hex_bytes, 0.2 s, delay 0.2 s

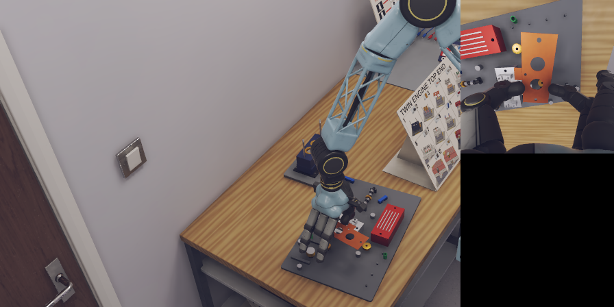R 122 1326 1167, 5 100 -3, -71 1 -71, 42, tips 0 -35 159, 30 115 165, 0 30 161, -30 115 165. Camera 1424, -9 65 76, 99 14 0

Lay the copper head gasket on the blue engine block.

6536DC75F8147F59CCD2F800800800800800800800800800800800800
